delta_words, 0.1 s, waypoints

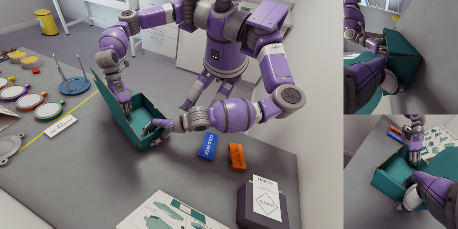R -181 547 523, -13 99 2, 62 10 -78, 25, tips 16 30 123, 21 70 125, 4 70 125, -12 69 121. L -43 549 345, -53 71 -47, 67 1 -74, 5, tips 15 -39 123, 21 -59 124, 4 -60 124, -12 -61 121. Base. Camera 1378, 6 74 67, 100 -8 0

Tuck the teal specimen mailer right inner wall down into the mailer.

R left 2 away 1 tipnear 3 tipright 2 close 19t500505499i499494499m500496499r500501500 L right 1 down 6 near 2 tipleft 1 close 4t501487495i499508497m500502498r499501500 B500500500
